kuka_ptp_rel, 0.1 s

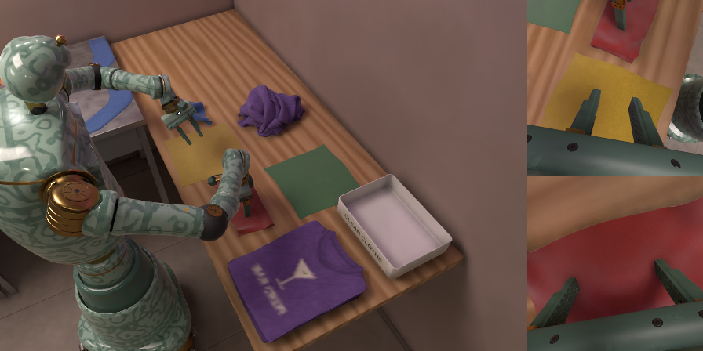R joints 69 21 -89 77 93 -91 -89, 498 -103 815, 1 0 -100, 9 100 0, 100. L joints 43 50 -50 121 86 -80 -6, 438 142 941, 27 -48 -84, -96 -14 -22, 38. Torso joints 358. Base. Camera 207 -928 1984, 27 59 -77, 89 -45 -3

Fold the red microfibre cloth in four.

R: PTP_REL {A1 0.60, A2 0.66, A3 -1.21, A4 1.06, A5 0.23, A6 0.78, A7 3.13}
